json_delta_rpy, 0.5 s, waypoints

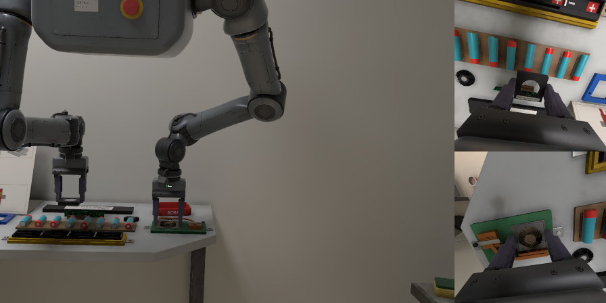R 331 -61 26, 0 0 -100, -17 99 0, 61. L 321 231 76, 0 0 -100, -17 99 0, 57. Base. Camera -1198 -365 460, 99 9 -14, 10 -99 5

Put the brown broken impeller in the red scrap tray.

{"right": {"position": {"x": 0.0, "y": 0.0, "z": 4.0}, "grip": 0.46}, "left": {"position": {"x": -0.1, "y": -0.2, "z": 0.1}, "grip": 0.51}}
